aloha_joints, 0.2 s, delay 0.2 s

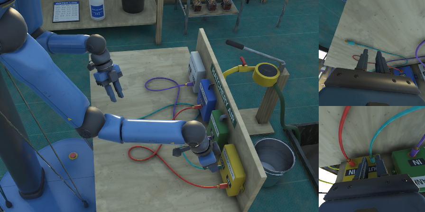R joints 17 24 76 8 -75 -18, 654 -361 874, 43 1 -90, -1 100 0, 25. L joints -35 -15 126 10 -84 -20, 346 -17 894, 27 -39 -88, 84 55 1, 25. Torso joints 711. Base. Camera 326 -930 1864, 14 65 -75, 99 -16 5
[-0.614, -0.265, 2.191, 0.168, -1.459, -0.355, 0.27, 0.299, 0.413, 1.331, 0.140, -1.318, -0.312, 0.27, 0.711, 0.000, 0.000, 0.000]

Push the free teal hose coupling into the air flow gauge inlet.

[-0.553, -0.115, 2.022, 0.413, -1.633, -0.975, 0.27, 0.338, 0.287, 1.647, 0.152, -1.511, -0.321, 0.27, 0.711, 0.000, 0.000, 0.000]
